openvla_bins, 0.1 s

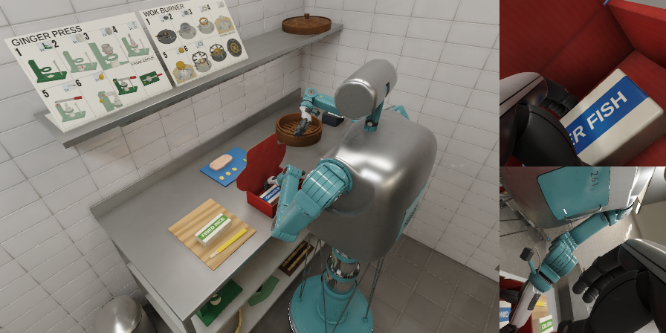R 231 -159 1387, -52 84 18, 9 26 -96, 34, tips 15 22 124, 21 71 126, 4 71 125. L 129 136 1430, 6 78 62, 73 39 -56, 65, tips 14 -6 125, 21 -86 125, 4 -87 125. Base. Camera 1027, -6 -78 -62

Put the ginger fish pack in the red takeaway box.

128 128 128 128 128 128 90 128 128 128 128 128 128 128 128 128 128 129 128 128 128 128 183 128 129 128 128 127 128 128 127 128 128 128 128
